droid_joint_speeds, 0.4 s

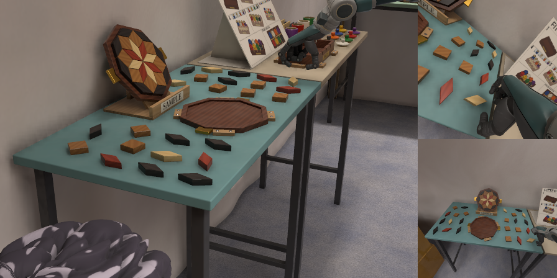R joints 79 81 -93 103 62 -47 40, 535 -393 42, -1 1 -100, 99 -10 -1, 28, tips 16 17 107, 16 77 107, 6 44 75, -10 40 66, -21 39 60. Torso joints 646. Base. Camera 157 1147 479, 36 -85 -39, -92 -40 1

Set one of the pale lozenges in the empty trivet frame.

[-0.03, -0.07, 0.00, -0.09, 0.00, 0.04, -0.01, 0.76, 0.000, 0.002, 0.000, 0.000, -0.001, 0.000, 0.001, 0.001, -0.004, 0.000, 0.000, -0.002, 0.002, 0.000, 0.000, 0.000, 0.000, 0.000, 0.000]
